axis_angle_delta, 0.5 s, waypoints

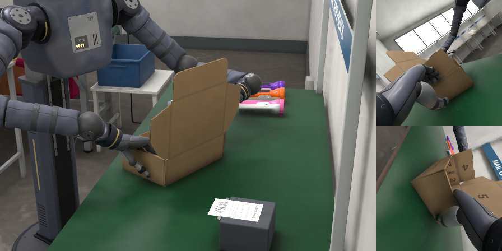R 519 -164 786, 51 12 -85, -4 99 12, 6, tips 12 43 123, 21 64 125, 4 63 125, -12 63 122, -28 64 110. L 510 150 840, 0 -67 -74, 8 74 -67, 52, tips 15 -14 125, 21 -83 125, 4 -79 125, -13 -82 122, -28 -90 108. Base. Camera 1456 -1182 1478, -57 73 -37, 79 61 -1

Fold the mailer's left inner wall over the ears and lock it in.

right position: 0.0 -0.1 -1.1; rotation: -0.77 -0.63 0.15 0.8; gripper: 0.0; thumb: 0.4 0.8 -0.3; index: 0.0 -0.2 -0.1; middle: 0.0 -0.1 0.0; ring: 0.0 -0.2 -0.1; little: 0.1 0.0 0.0
left position: 0.3 -3.9 2.7; rotation: -1.00 0.07 -0.01 9.4; gripper: 5.0; thumb: 0.0 -0.1 0.0; index: 0.0 0.4 0.0; middle: 0.0 -0.1 0.0; ring: 0.0 0.2 0.0; little: 0.0 0.8 0.1
base: 0.0 0.0 0.0
